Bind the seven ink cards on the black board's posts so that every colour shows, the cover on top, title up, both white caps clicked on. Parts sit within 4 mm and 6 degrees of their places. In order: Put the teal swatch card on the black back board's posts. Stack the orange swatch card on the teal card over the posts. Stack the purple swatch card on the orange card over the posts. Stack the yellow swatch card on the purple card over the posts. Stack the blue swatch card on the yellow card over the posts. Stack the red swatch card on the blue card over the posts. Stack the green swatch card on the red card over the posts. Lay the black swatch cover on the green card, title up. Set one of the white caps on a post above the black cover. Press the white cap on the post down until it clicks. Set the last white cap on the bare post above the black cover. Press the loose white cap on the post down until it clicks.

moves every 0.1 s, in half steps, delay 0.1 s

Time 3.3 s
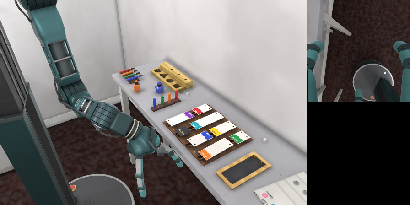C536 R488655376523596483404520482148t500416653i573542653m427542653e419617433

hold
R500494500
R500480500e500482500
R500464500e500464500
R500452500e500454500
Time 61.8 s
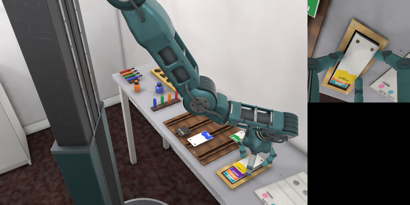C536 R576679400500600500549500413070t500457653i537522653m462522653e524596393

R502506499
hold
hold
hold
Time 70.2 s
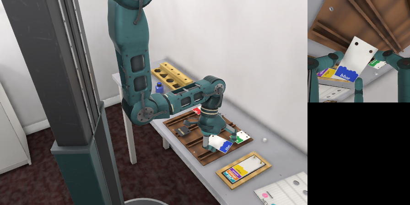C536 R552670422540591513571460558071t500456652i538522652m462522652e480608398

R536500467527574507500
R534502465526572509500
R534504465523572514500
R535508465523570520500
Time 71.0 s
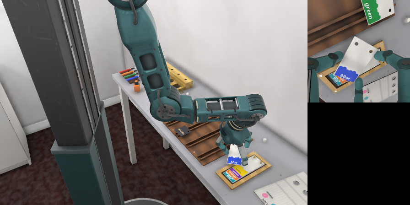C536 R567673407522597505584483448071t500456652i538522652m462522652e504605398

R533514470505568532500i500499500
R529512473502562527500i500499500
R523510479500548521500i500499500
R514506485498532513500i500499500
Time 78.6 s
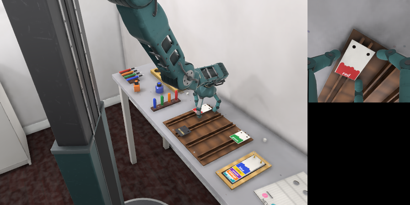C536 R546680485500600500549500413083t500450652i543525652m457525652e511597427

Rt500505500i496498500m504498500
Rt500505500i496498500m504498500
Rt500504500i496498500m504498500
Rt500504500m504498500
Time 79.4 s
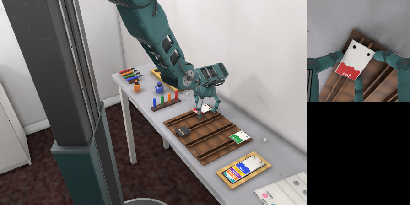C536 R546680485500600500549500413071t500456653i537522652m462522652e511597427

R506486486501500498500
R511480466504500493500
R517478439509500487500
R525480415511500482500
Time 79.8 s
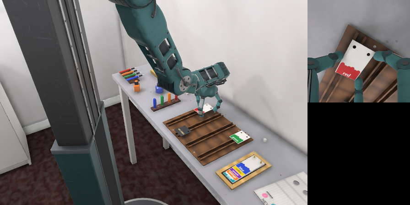C536 R548677481504600502549500413070t500456652i537521652m462522652e508600423

R532482401513500480500
R534484394514500477500
R535486392512500478500
R535490392509500481500
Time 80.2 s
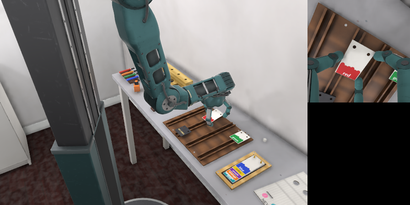C536 R555673460519597513549502413070t500456652i537521652m462522652e497606408

R537494391502500487500
R537500391
R539506393493500504500
R542510394487502514500
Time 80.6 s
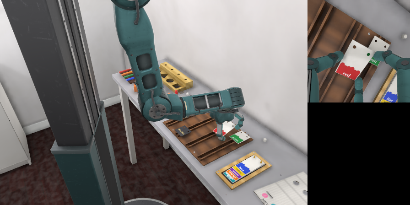C536 R562672437526595515549501413070t500456652i537521652m462522652e492607401

R544514393485502521500
R543516391485500525500
R539514399486500525500
R536512410488500522500
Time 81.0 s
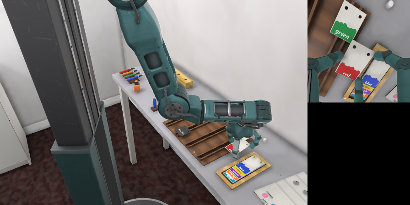C536 R571675415511599507549500413070t500456652i537521652m462522652e506604398

R527510429489500518500
R518504453493500512500
R507502475495500506500
R504500491
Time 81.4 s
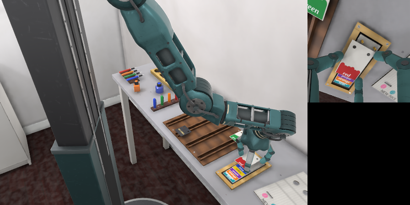C536 R575676401500600501549501413070t500456652i537521652m462522652e521598394

hold
hold
R500500500
R502500499
R504500501
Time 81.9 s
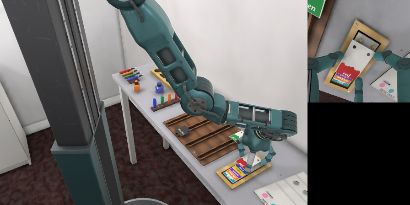C536 R575677401500600500549500413070t500456652i537521652m462522652e522597393

R509502502500502500500
R516504504
R516504504
R511504503
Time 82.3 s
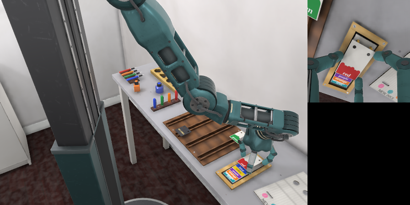C536 R577677401500600500548500412070t500456652i537521652m462522652e524596393

R507508502
R502510501
R500510500500502500500
R500508500
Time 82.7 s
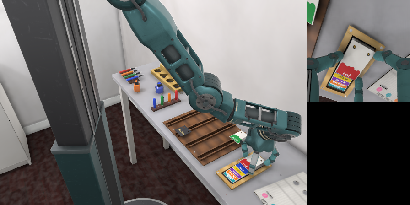C536 R579679401500600500548500412070t500456652i537521652m462522652e528594393

hold
R500502500
hold
hold
hold
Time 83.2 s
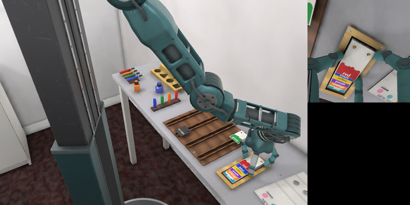C536 R579680401500600500548500412070t500456652i537521652m462522652e528594393

Rt500501500i499500500
Rt500500501m501500500
Rt500499500i501501500m499501500
Rt500498500i502501500m498501500
Rt500497499i503502500m497502500
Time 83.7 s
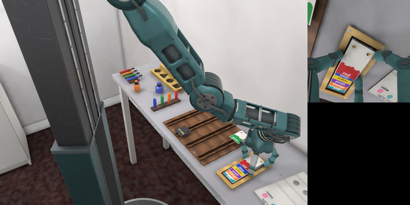C536 R579680401500600500548500412072t500455653i538522652m462522652e528594393

Rt500497500i503502500m497502500
Rt500496500i505503500m496503500
hold
hold
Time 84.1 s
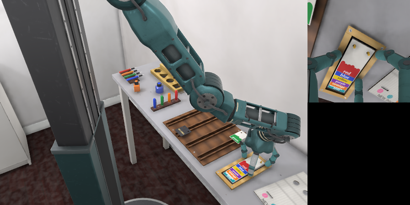C536 R579680401500600500548500412080t500452653i541524652m458524652e528594393

Rt500499500
R500498500t500499500
R500492500
R500486506501500496500
R496480516502498491500
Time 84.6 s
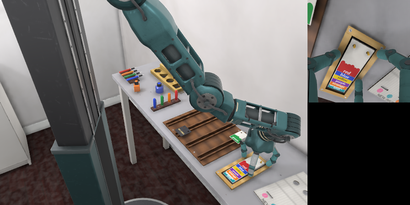C536 R579679401500600500547500412083t500450653i543525652m457525652e526595393

R493476527503498482500
R492476538505500474500
R491480546506500469500
R489482555506500469500
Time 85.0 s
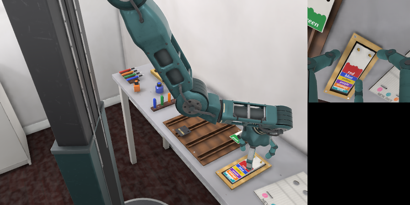C536 R578674407512599502548496412083t500450653i543525652m457525652e516601396

R489484564507498473500
R490484574509498481500
R491486578507498490500
R492488579508498498500
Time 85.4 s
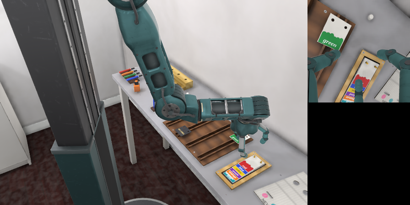C536 R577671420530595507547491412083t500450653i543525652m457525652e502605399

R494490566507498502500
R495492545
R497496524502500501500
R498498509
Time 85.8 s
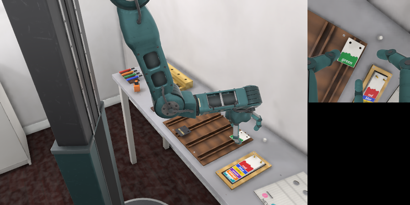C536 R575668434531595511548494413083t500450653i543525652m457525652e501605402

hold
hold
R502502499499500504500
R502506501498500507500
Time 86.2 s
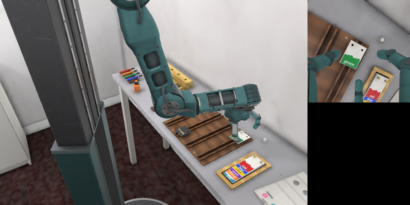C536 R575668435530595511548495412083t500450653i543525652m457525652e501605402

R507512502496500514500
R507520502494500521500
R511524503491500526500
R512528505489498528500
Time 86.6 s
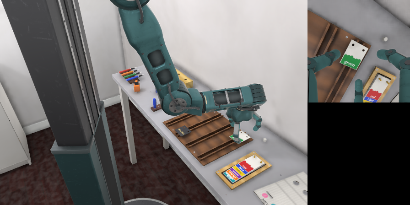C536 R576671435521597508548497413083t500450653i543525652m457525652e508603403

R510528505491498526500
R507526502492500521500
R504524501494500514500
R502520501
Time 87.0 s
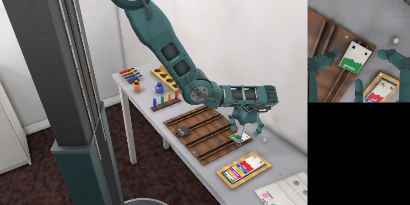C536 R577677436503600502549500413083t500450653i543525652m457525652e523597407

R498514501
R498508501
R500504500
hold
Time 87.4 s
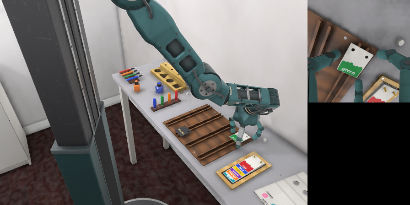C536 R577680436500600500549500413083t500450653i543525652m457525652e528594408

hold
Rt500503500i498499500m502499500
Rt500505500i496498500m504498500
Rt500505500
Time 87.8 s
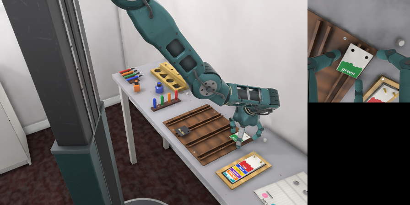C536 R578680436500600500549500413082t500451653i543525652m457525652e528594408

Rt500505500i496498500m504498500
Rt500505500i496498500m504498500
Rt500505500i496498500m504498500
Rt500501500i498499500m502499500
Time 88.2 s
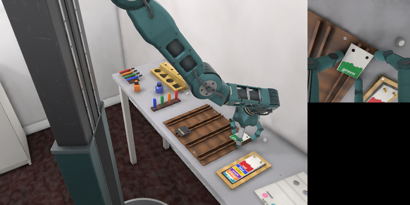C536 R578680436500600500549500413070t500458653i538522652m462522652e528594408

hold
hold
R499494498t500501500
R499488496
R499482488502500493500
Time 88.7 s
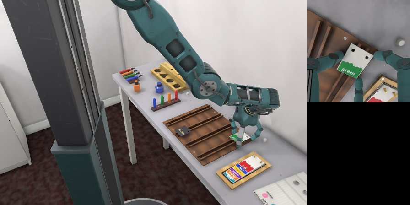C536 R578680436500600500549500413070t500457653i538522652m462522652e528594408

R497480476504502484500
R495478462506502477500
R496478451506500471500
R496482443506500469500i500499500m500499500
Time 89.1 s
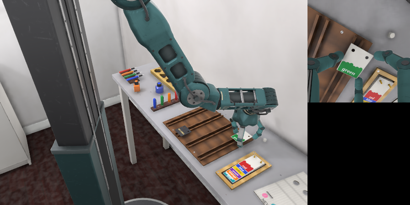C536 R577676431510599503549498413070t500457653i538522652m462522652e517600404

R497488438505502474500
R498496436500502487500
R500502437497500503500
R503510439495500518500
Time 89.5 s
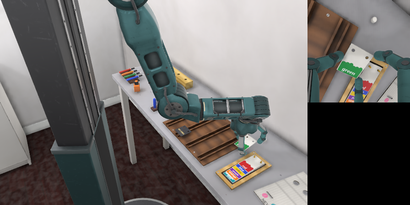C536 R577673419527596506547492412070t500457653i538522652m462522652e505605399

R506514442494500529500
R506514448493500531500m500499500
R504512455494502529500i500499500m500499500
R499508469495502520500i500499500m500499500
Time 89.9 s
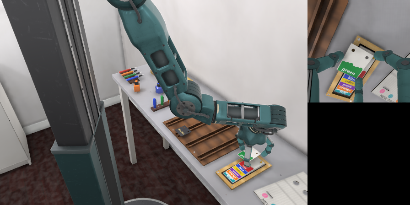C536 R577675406511599503548497412070t500457653i538522653m462522652e516600395

R499504482496500514500i500499500m500499500
Ri500499500m500499500
Ri500499500m500499500
R500500500i500499500m500499500
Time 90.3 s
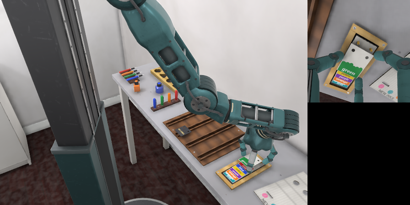C536 R577677402499600500548500412070t500457653i538522653m462522652e524596394

Ri500499500m500499500
Ri500499500m500499500
R502500501i500499500m500499500
R507502502i500499500m500499500
R514502504i500499500m500499500
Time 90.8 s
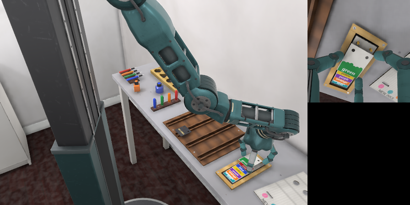C536 R577677402499600500548500412070t500457653i538522653m462522653e525596394

R516502504501498498500i500499500m500499500
R513504502i500499500m500499500
R509508502i500499500m500499500
R505510503i500499500m500499500
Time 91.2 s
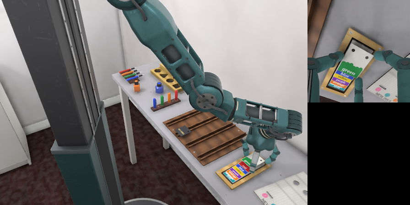C536 R580678402500600500549500413070t500457653i538522653m462522653e529594393

R501510502i500499500m500499500
R502508499i500499500m500499500
R500506500i500499500m500499500
Ri500499500m500499500
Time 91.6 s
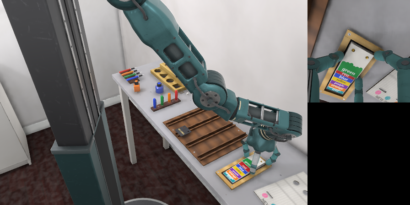C536 R581679402500600500549500413071t500457653i538522653m462522653e530593393

Ri500499500m500499500
R500500500i499499500m500499500
Rm500499500
Ri500499500m500499500
hold
Rt500499500i501500500m499500500
Rt500498500i502501500m499501500
Rt500497500i502501500m498501500
Rt500496500i503502500m497502500
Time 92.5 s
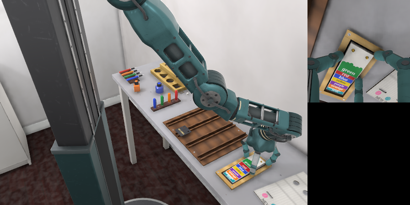C536 R581680402500600500549500413072t500456653i538522653m462522653e530593393

Rt500494500i505503500m495503500
hold
hold
hold
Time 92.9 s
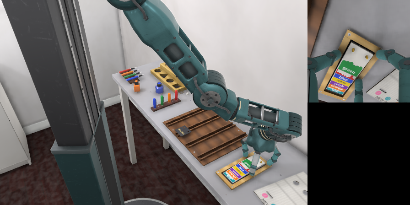C536 R581680402500600500549500413082t500451653i543525653m457525653e530593393

hold
R498494501
R495488504
R481482514503500495500
R464478527503500489500
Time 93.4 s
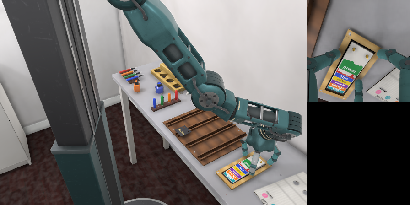C536 R580678403501600500549500413084t500450653i544525653m456525653e526596394

R441478542505500482500
R424480554508500477500
R412482563509500474500
R409484566510500476500
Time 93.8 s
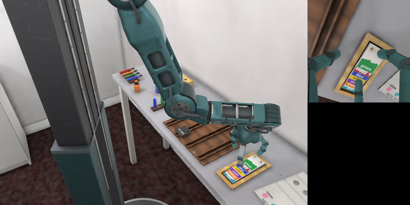C536 R570674411512599504549498413084t500450653i544525653m456525653e507604397

R408486569509500481500
R408490569507500490500
R408492569502498501500
R410496570500498513500
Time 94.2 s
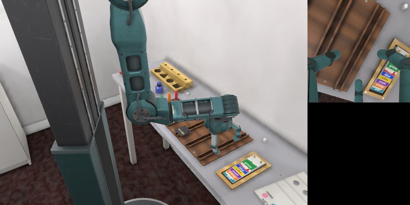C536 R551671425525596509548496412084t500450653i544525653m456525653e479608398

R412498570494500521500
R414498569491500526500
R421498565491500526500
R431498556492500523500
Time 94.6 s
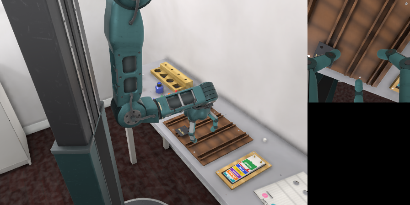C536 R529670441511599504549498413084t500450653i544525653m456525653e473607394

R449498540493500519500
R468500526495500512500
R485500513500500506500
hold
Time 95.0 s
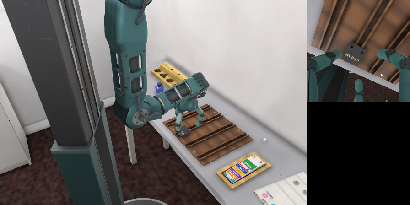C536 R520670448501600499549499413084t500450653i544525653m456525653e475607394

R500500500
hold
hold
R502506499
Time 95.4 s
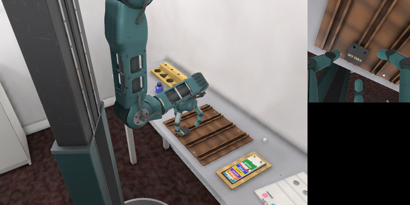C536 R519670449500600500549500413084t500450653i544525653m456525653e476607394

R502512499
R500524500
R500534500
R500536500
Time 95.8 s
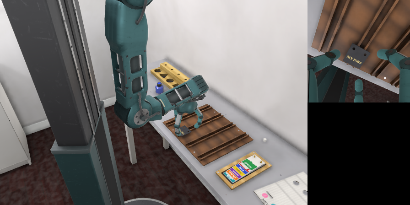C536 R519674449500600500549500413084t500450653i544525653m456525653e476607394

R500532500
R500522500
R500514500
hold
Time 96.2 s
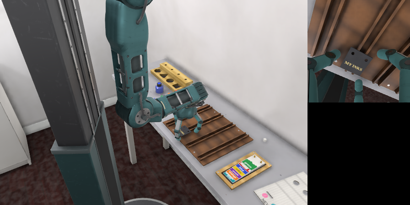C536 R519679449500600500549500413084t500450653i544525653m456525653e477608395

hold
hold
Rt500505500i496498500m504497500
Rt500511500i491495500m509495500
Rt500512500i490494500m510494500
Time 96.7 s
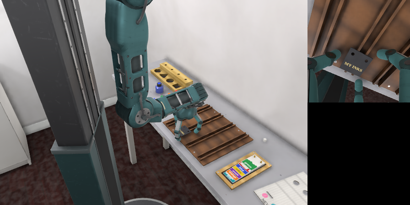C536 R519680449500600500549500413080t500452653i542524653m458524653e477608395

Rt500502500i498499500m502499500
Rt500502499i498499499m502499499
Rt500503500i496498500m503498500
Rt500503500i497498500m502499500
hold
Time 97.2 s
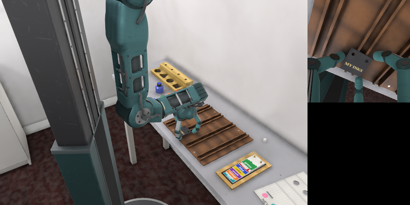C536 R519680449500600500549500413064t500460652i535520652m465520652e477608395

Rm501499500
hold
R502498499
R504494499
R510486493501500496500
R523480479504500491500
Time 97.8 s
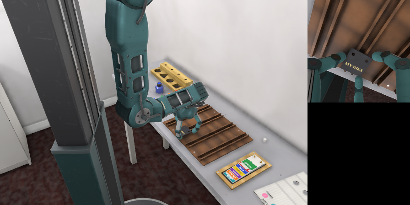C536 R520678448501600500549500413063t500461653i535520653m465520653e476607395

R539478463506500486500
R558480448509500481500
R571482437510500476500
R580484431509500474500
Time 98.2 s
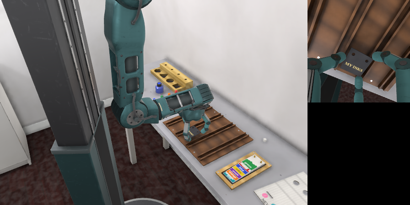C536 R530675440511599506549499413063t500461653i535520653m465520653e473607394

R584488430508500477500
R586494429503502482500
R586500429498502492500
R588504430493500504500
